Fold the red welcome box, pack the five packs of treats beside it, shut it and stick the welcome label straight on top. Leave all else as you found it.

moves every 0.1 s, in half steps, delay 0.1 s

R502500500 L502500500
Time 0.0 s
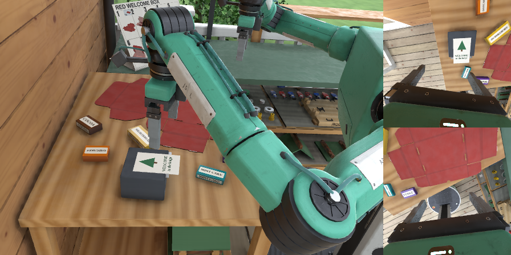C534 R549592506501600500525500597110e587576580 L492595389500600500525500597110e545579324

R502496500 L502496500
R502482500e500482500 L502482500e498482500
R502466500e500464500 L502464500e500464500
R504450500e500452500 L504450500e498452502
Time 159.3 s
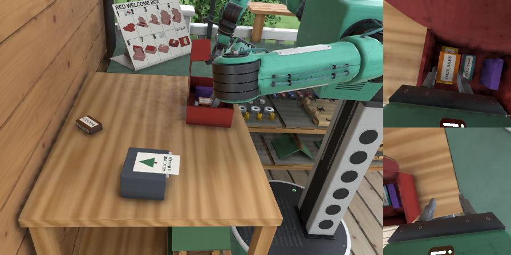C534 R533628577476597500501500600060e584550658 L528640498466594500501500600049e530571408

L500512498
hold
hold
hold
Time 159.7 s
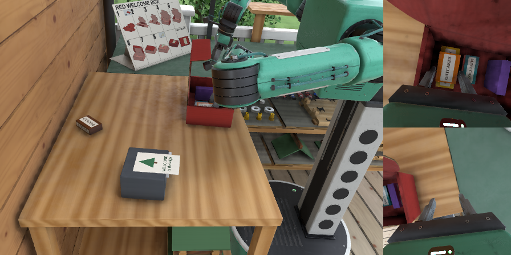C534 R533628577475597500501500600060e584550658 L528643498466594500500500600058e530572408

L524450497
L544406489
L551402457500500494500e513442456
Re498498498 L542434417500500488504e536452411
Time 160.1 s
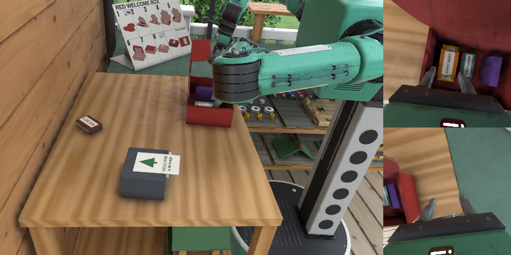C534 R533628577476597500501500600060e584550658 L533630496466594501501500600058e531565405

L515466384500504486500e565468370
L491488368500508488507
L471498367500512492500
L459500371500516498508
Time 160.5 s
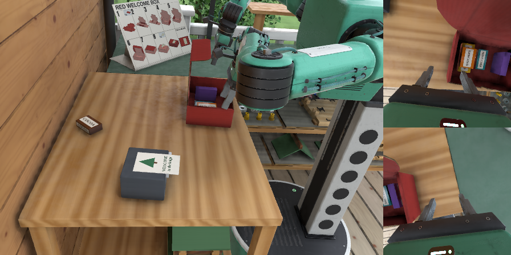C534 R533628577476597500501500600060e584549658 L535624473474597502505499600069e548561376

L449500373500518502500e621496385
L441502377500520504505e616490407
L425502392500522504500e594494432
L406500412500522504500
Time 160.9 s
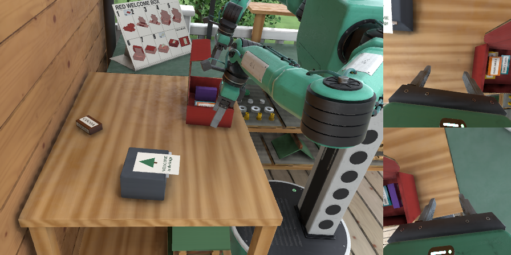C534 R533628577475597500501500600060e584549658 L524624447474596506518499598082e571559356

L387500443500522504500
L373500469500520504500
L366500491500520504500e445500535
Re500504500 L366502505500520504500e431496548
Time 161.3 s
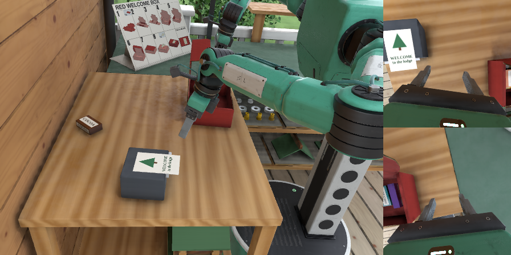C534 R533628577476597500501500600060e584549658 L499624436473596511533498594082e568560358

L366504521500520504500e421502560
L369506535500520504500e418510570
L373508551500520504500e414510582
L377512561500520506500e414510592
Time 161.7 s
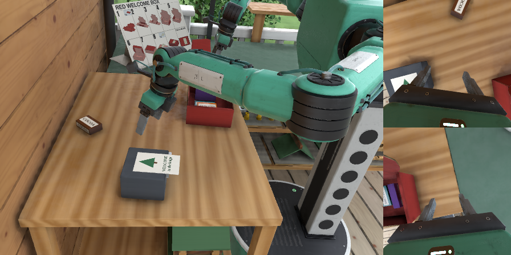C534 R533628577475597500501500600060e584550658 L471625440474595516546498589082e552561371

L384514571500520506500
L386514575500520504500
L388516579500520504500
L396516575502518504500
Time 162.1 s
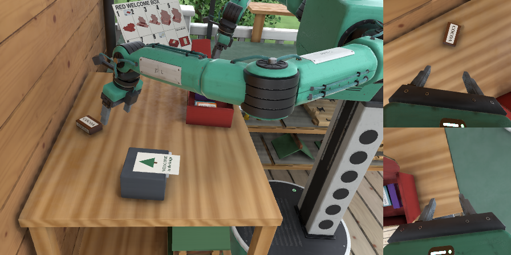C534 R533628577475597500501500600060e584550658 L446627454474595520559499581082e536565394

L435510550
L477504523500504502500
hold
L504500502
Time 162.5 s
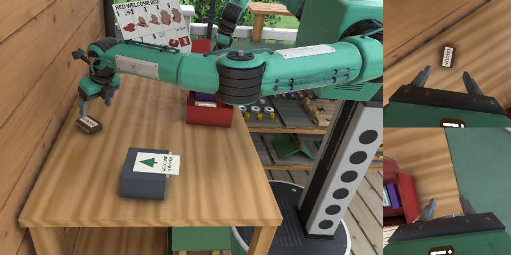C534 R533628577476597500501500600060e584550658 L435629461475594522564499577082e531568405

hold
hold
L502500502
L502500502
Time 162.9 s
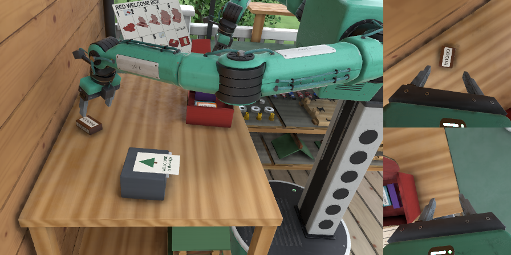C534 R533628577476597500501500600060e584550658 L435629462474594522564500577082e531568405

hold
hold
L490538508500500502493e491514524
L478572515500500502492
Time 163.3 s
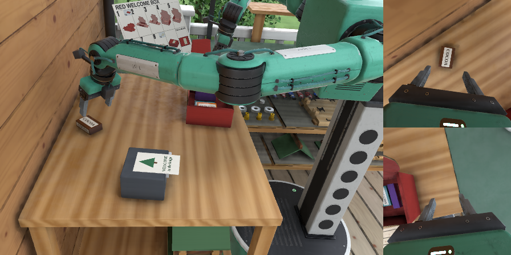C534 R533628577475597500501500600060e584550658 L434631462474594522564500577075e530569407

L478580517
L482564512
L488552510
L490544510
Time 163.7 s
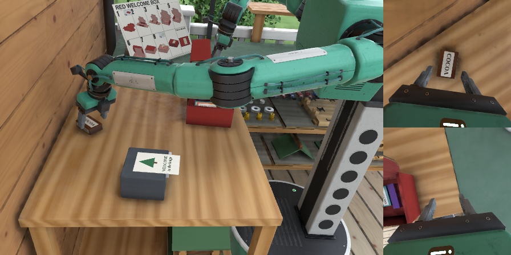C534 R533628577476597500501500600060e584550658 L430646466474594522564500577074e528577416

L494528506
L498510502
L502502498500500500500
L504500498500500500460
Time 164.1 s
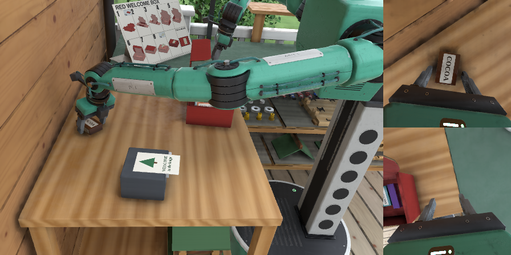C534 R533628577476597500501500600060e584550658 L429649466474594522564500577074e528579419

L502500500500500500460
L502500498500500500460
L502500500500500500490
L502500498500500500490
L502502500500500500490
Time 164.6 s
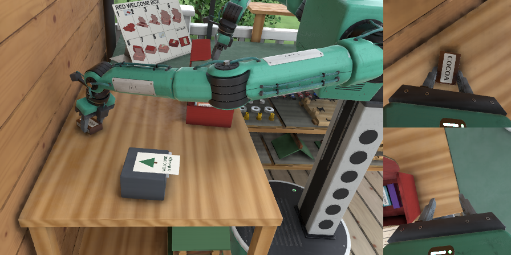C534 R533628577476597500501500600060e584550658 L429649466474594522564500577048e528579419

L502494498
L504454498
L506418496e497452476
L506430496
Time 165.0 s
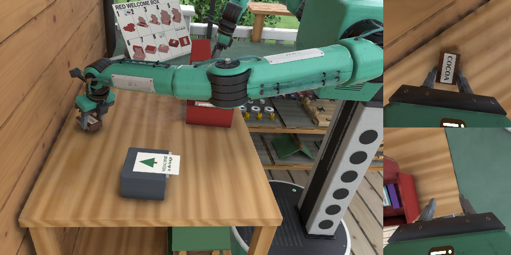C534 R533628577476597500501500600060e584550658 L429641466474594522564500577048e528574416

hold
L502500500
hold
hold
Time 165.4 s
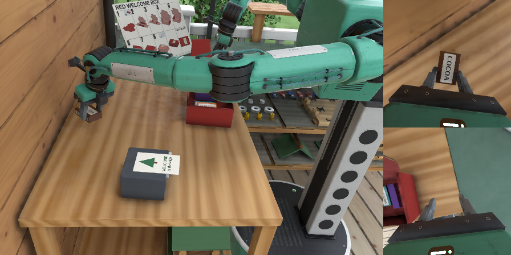C534 R533628577476597500501500600060e584550658 L429637466474594522564500577048e528572416

hold
L502500498
L502500496
hold
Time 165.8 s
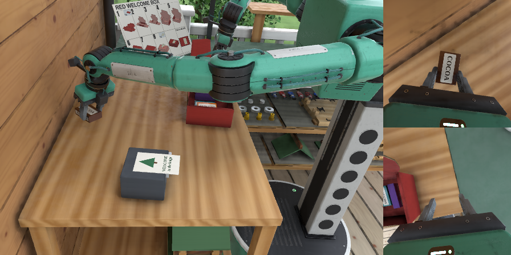C534 R533628577476597500501500600060e584550658 L429637466474594522564500577048e528572415

hold
hold
L520452490500498500500
L543412475500494500500
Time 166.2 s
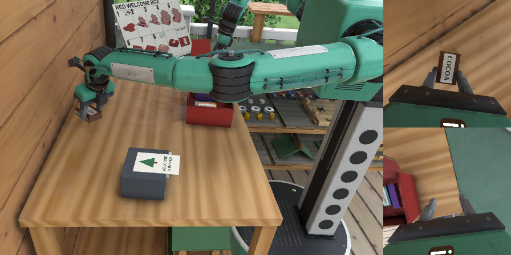C534 R533628577476597500501500600060e584550658 L430635465474594522564500577048e528571413

L577418450500488500500e535446389
L604464433500484496500e557462373
L618492423500482496500e567476372
L622498423500482496500e575486380
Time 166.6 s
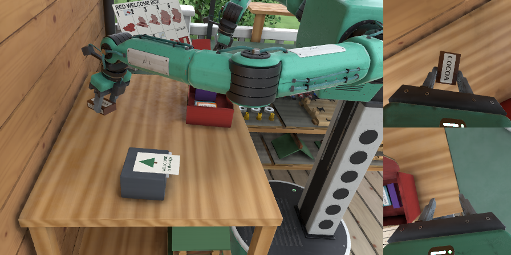C534 R533628577476597500501500600060e584550658 L449623453472594519555500583048e539562388

L626502429500482496500e579490392
L628504435500480494500e582490404
L633502445498480494500e582488416
L637504457498480496500e582494424
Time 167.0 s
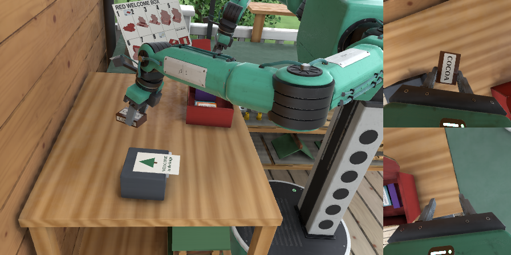C534 R533628577476597500501500600060e584550658 L478624439472595513542500591048e556559367

L641502474500480496500e580496434
L644502488500480496500e569496450
L644504502498480494500e559500459
L639500519500480496500e543502473
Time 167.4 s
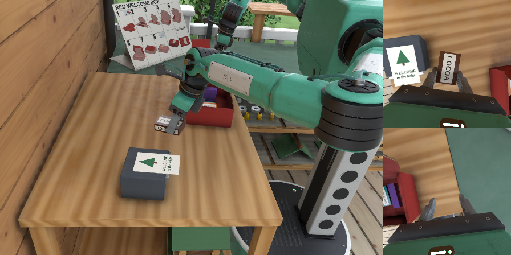C534 R533628577476597500501500600060e584550658 L504624437472596509530499595048e571559356

L627502547500478496500e506500498
L612504577500478496500e463500523
L589502604498478494500e413502560
L571500620498480496500e386500587
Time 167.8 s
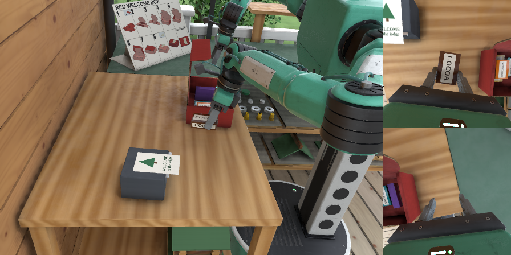C534 R533628577475597500501500600060e584550658 L526624451473596505515499599048e565559360

L559502629500482496500e375498617
L553502631500484498500
L541502633500486502500
L529504637500490504500e402508656
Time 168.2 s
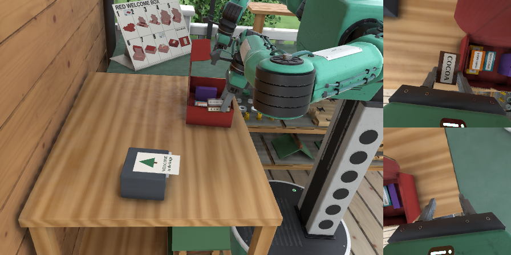C534 R533628577476597500501500600060e584550658 L536624478474597500503500600048e540560386

L515502640502496508500e420508660
L503506638502500510500e440508658
L489518628502500512500e459516641
L473534613502500510500e475520619
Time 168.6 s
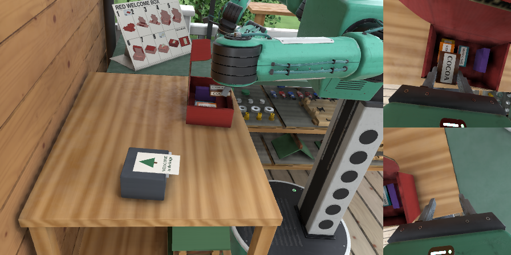C534 R533628577476597500501500600060e584550658 L537625507468595500500500600048e526562419

L458560569
L453578525
L466574499
L484556494500500502515
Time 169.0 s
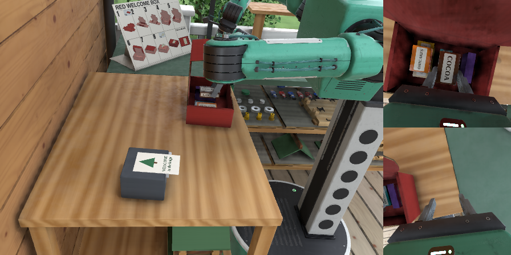C534 R533628577476597500501500600060e584550658 L529639516466594500500500600048e525570427

L496530496500500502510
hold
L500502496
hold
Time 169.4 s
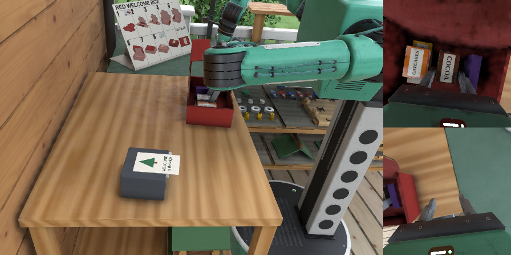C534 R533628577475597500501500600060e584550658 L528642516466594500500500600058e525572427

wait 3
L502502498
hold
hold
L500502498
hold
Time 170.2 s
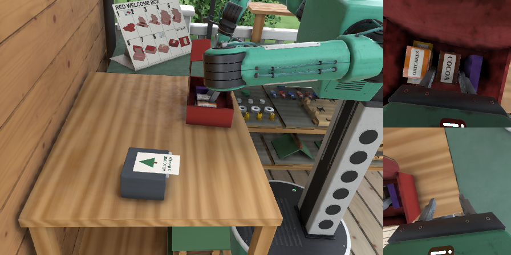C534 R533628577476597500501500600060e584550658 L528643516466594500500500600058e525572427

hold
R496472506494470506497 L524454497e496466500
R490444512486442510494 L544410489
R490428518482428514500 L553402465500500498500
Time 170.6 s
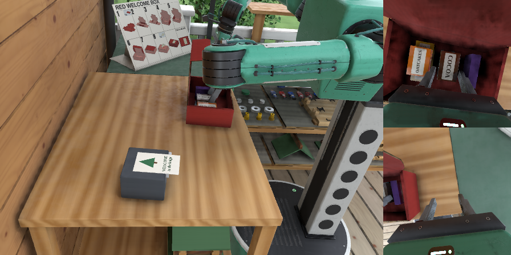C534 R532622579473596490481505598054e594552661 L532634515466594501501499600058e525566427

R486430512482428514500 L546430431500500494500
R478434503484428516500 L525464395500500492500
R472438495484428516497 L509486376500502490500e539484367
R466442485482426518500e506492504 L501494370500506490500e556484349
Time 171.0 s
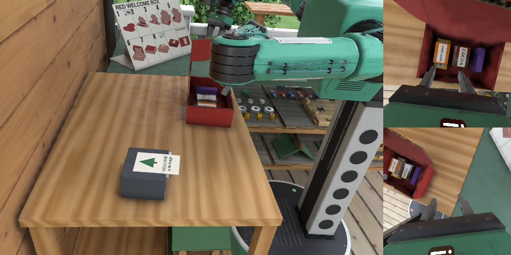C534 R526607580476589461429512570051e606555665 L538624493471596501502499600058e530561407

R457448475481428520500e470482493 L497488372502514492497e578486342
R447456461481430522500 L489476378506530498500e602484335
R437460450479430523500 L479460386510546504500
R435466444479432525500 L477454393514560508500
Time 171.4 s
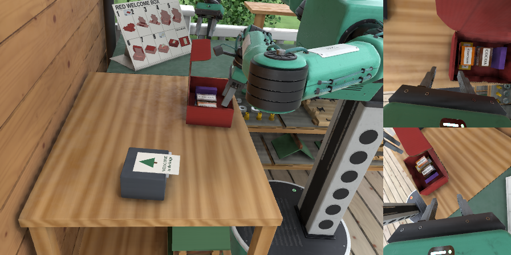C534 R516599573487580441405508531051e596550662 L535619472473596511521495598055e550557373

R437468446479436525500 L474448403516566512496
R461478463486458516500 L470446417516570514500
R486492484 L464446435518572516500
R500500500498498502500 L455448463520572519500
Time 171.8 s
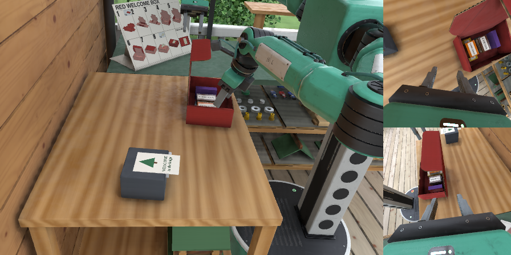C534 R507594565499572431400499500051e583549657 L529608454477590536565487575051e581558351

L450452487521572521500
L438460518521572523500e484502506
L433464540521570523500e449504523
L431466554523570525500e429512536
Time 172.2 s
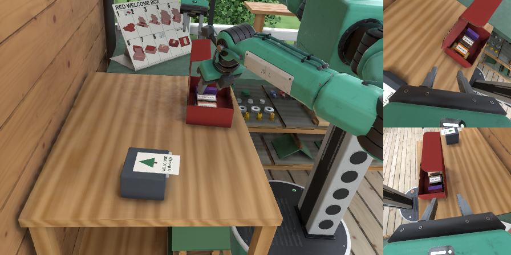C534 R507594565499572430400498500051e583548657 L516598456487580559595492531051e581559351

R504502500 L435468556523566523500e425518542
L457478537516544518500
L484490516
hold
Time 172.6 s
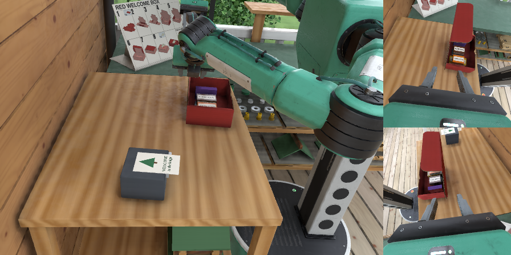C534 R507594565499572430400498501051e583549657 L507594464500572570600501499051e570561357

hold
hold
hold
hold
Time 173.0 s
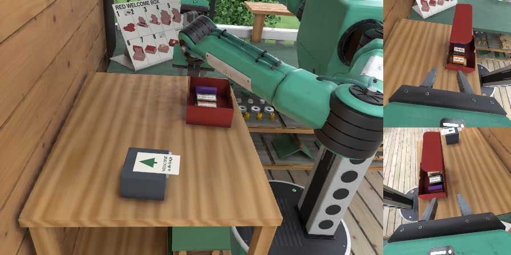C534 R507594565498572430400498501051e583549657 L507594464499572570600502500051e570561357

L502504500
hold
L502502500
hold
hold
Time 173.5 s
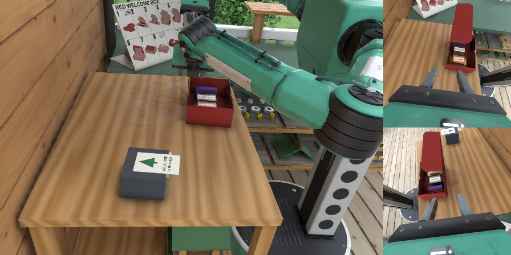C534 R507594565498572430400498501051e583549657 L507594464499572570600502500051e570561357

hold
R498502500 L500502500 B499500500
R496502500 L496502500 B497500500
R494500500 L492500500 B495500500
R492498500 L492500500 B494500500
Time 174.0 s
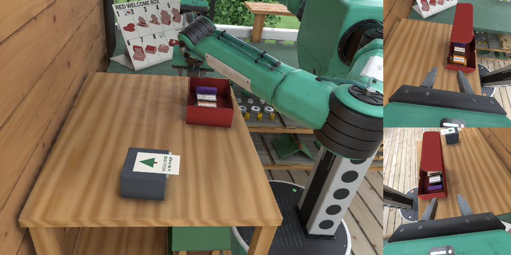C534 R507594565499572430400498500051e583549657 L507594464499572570600502500051e570562357

R488500500 L488500500 B493500500
R484502500 L484502500 B492500500
R482502500e484488490 L482500500 B490500500
R480500498e480490489 L480500498 B489500500
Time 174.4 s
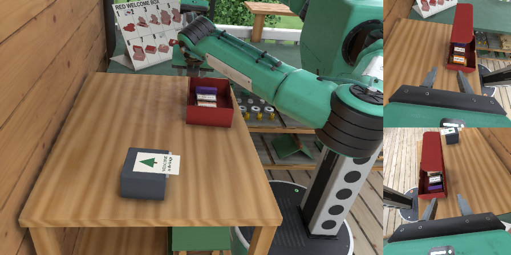C534 R507594566499572430400499500051e584548655 L506594464499572570600502500051e571562359

R478498499 L478500499 B487500500
R476502501 L476502501 B486500500
R472502501 L474502501 B486500500
R472500499 L472500499 B485500500
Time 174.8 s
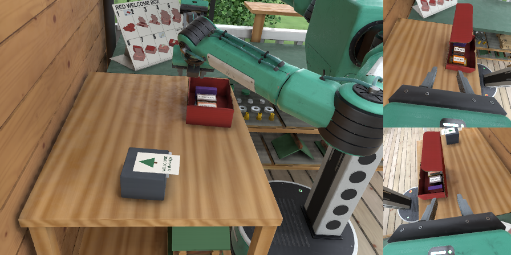C534 R507594566499572430400498500051e586548653 L507594464499572570600502499051e574562361

R470500499 L468500499 B484500500
R470500499 L470500501e478496517 B483500500
R470500501 L470500501e480494516 B483500500
R468502499 L468502501 B483500500
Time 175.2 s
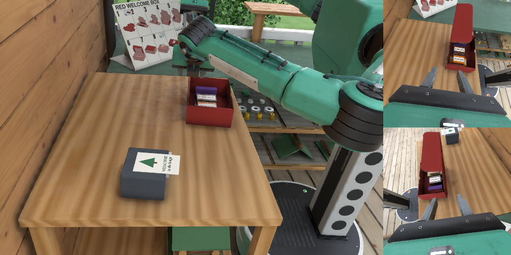C534 R507594565499572430400498500051e587547650 L507594464499572570600502499051e577562364

R466500499 L468502499 B483500500
R466502499 L468502499 B483500500
R468500501e474494481 L468500501 B482500500
R470500501 L468500501 B482500500
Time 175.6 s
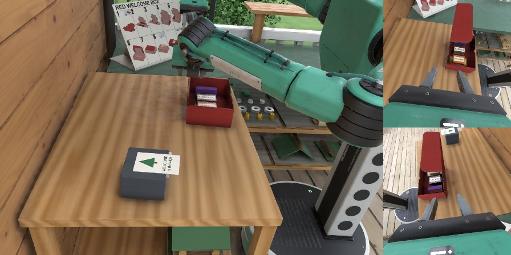C534 R507594566499572430400499500051e589547647 L507594464499572570600502500051e580562368

R470500499 L470500501 B483500500
R470500499 L470500499 B484500499
R470502499 L470502501 B485500499
R472502501 L472500501 B485500500
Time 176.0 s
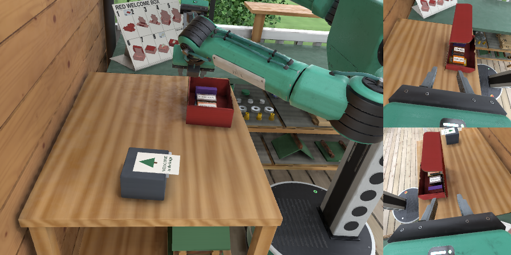C534 R507594566498572430400498501051e592547643 L507594464499572570600502499051e582563372

R474500501 L474500501e482494518 B486500501
R476500499 L476500499 B487500500
R480500498 L478500499 B488500500
R482502500 L480502500 B489500500
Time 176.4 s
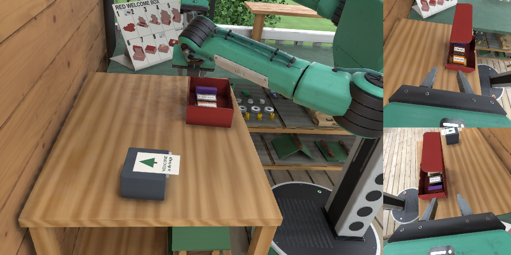C534 R507594566498572430400498501051e593548640 L507594464499572570600502499051e585562375

R484500500e484494484 L484500500 B490500500
R486500498 L488500500 B492500500
R488500498 L490500500 B493500500
R492502498 L492500500 B495500500
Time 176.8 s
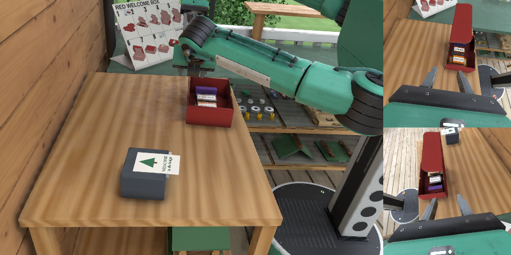C534 R507594565498572430400498501051e594547637 L507594464499572570600502499051e587563377

R496502500 L494502500 B496500500
R498500502
R500500500
hold
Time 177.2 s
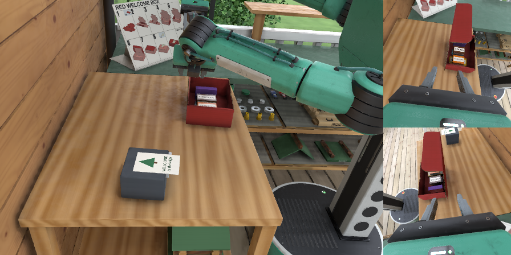C534 R507594566498572430400498501051e594547637 L507594464499572570600502500051e587563378

hold
hold
R505524476500504496491 L495524524500502496490
R507548454500510492480 L487546550500502492479
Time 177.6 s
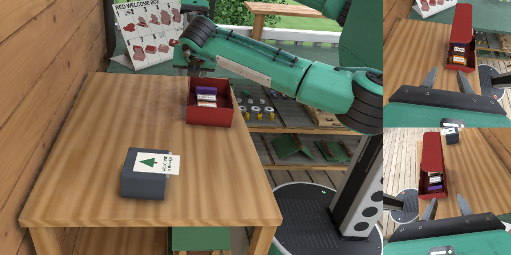C534 R508595564498572430400499502049e594548636 L506595465500572570600501499043e586563379

R505564440500508492500 L490562564500502492500
R501558446500504496470e477516479 L495558558500500496470
R503536464 L503538536500500498500
hold
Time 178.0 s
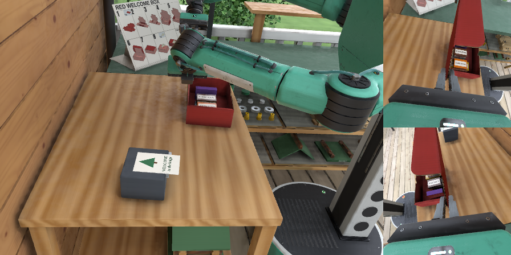C534 R508606554498572431400503506003e590551633 L505606476504572570600497498002e581568387

R504506492500500500500
R504506492500502500500 L502506506500496500500
R510506492500518504500 L510506506498482504500
R520506492500534508500 L520506506498466508500e531484453
